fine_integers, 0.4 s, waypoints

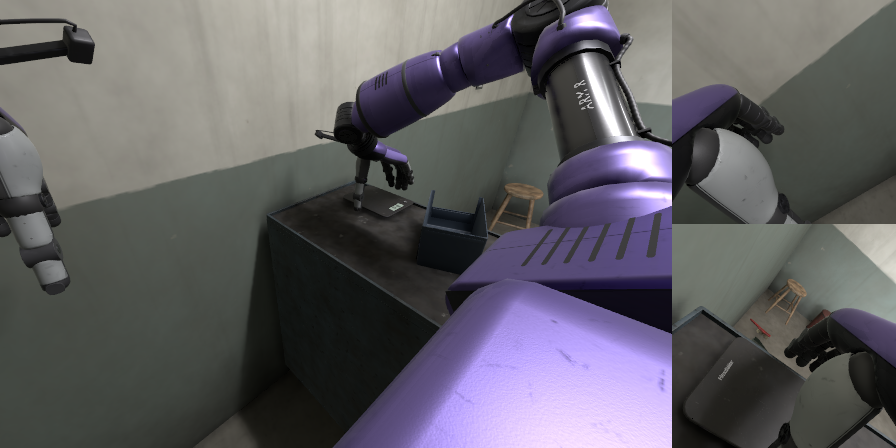R 720 -850 46, 0 -12 -99, 0 -99 12, 168, tips 27 -20 215, 37 185 217, 7 185 218, -22 185 212, -49 182 179. L 664 -4 255, 0 0 -100, -100 0 0, 168, tips 26 19 216, 37 -182 218, 7 -183 219, -22 -184 213, -49 -181 180. Camera 126 -63 497, 61 -60 -51, -69 -72 1
71988,-85005,4558,30199,4,-7,16800,2655,-2050,21509,3699,18461,21730,702,18487,21821,-2210,18521,21197,-4907,18225,17900,66369,-355,25521,-22222,22196,17,16800,2644,1854,21620,3680,-18244,21828,699,-18301,21923,-2188,-18391,21277,-4902,-18084,17996

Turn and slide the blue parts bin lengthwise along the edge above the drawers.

65441,-83296,17914,30968,-3700,4,16800,2652,-2451,21311,3699,18763,21533,701,18868,21629,-2211,19000,21005,-4909,18607,17613,66344,-326,25538,-22221,22194,5,16800,2644,1854,21620,3681,-18244,21828,699,-18301,21923,-2188,-18391,21277,-4902,-18084,17996
